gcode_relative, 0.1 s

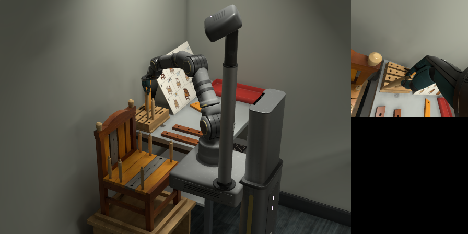R 561 -289 553, -1 0 -100, 86 -51 -1, 5, tips 13 26 104, 13 50 105, 6 38 53. Base. Camera -774 1883 1782, 42 -77 -47, -88 -48 0

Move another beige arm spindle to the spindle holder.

G91 G1 X2.6 Y-6.2 Z-8.7 A0.1 B-0.4 C-0.7 S0.0
